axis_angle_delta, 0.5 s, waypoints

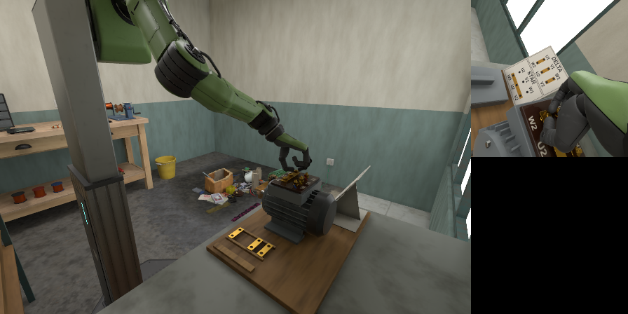R 334 -547 192, -6 -20 -98, 66 -74 11, 2, tips 17 34 106, 18 59 108, 7 44 74, -10 40 66. Base. Camera -271 -861 469, 68 66 -32, 70 -72 -1

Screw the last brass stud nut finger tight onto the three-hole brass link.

position: 0.0 0.0 -0.1; rotation: -0.29 0.46 0.84 11.5; gripper: 0.1; thumb: 0.0 0.3 -0.2; index: 0.1 -0.6 -0.3; middle: 0.0 0.0 -0.3; ring: 0.0 0.0 -0.3
base: 0.0 0.0 0.0
